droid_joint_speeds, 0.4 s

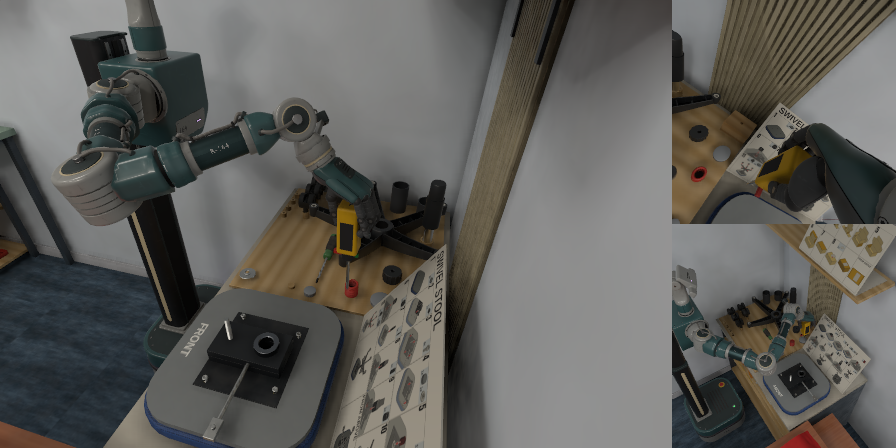R joints 81 57 -69 95 63 -74 38, 629 -263 1026, 1 0 -100, 100 -2 1, 36, tips 17 21 124, 21 72 125, 4 72 125, -12 71 122, -28 87 110. Torso joints 666. Base. Camera 741 -842 1429, -20 80 -57, 97 25 2

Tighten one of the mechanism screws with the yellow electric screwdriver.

[-0.15, 0.64, 0.06, 0.40, 0.22, 0.17, -0.18, 0.78, -0.003, 0.000, 0.000, 0.000, 0.000, 0.000, 0.000, 0.000, 0.000, 0.000, 0.000, 0.000, 0.000, 0.000, 0.000, -0.002, 0.000, 0.000, 0.000]
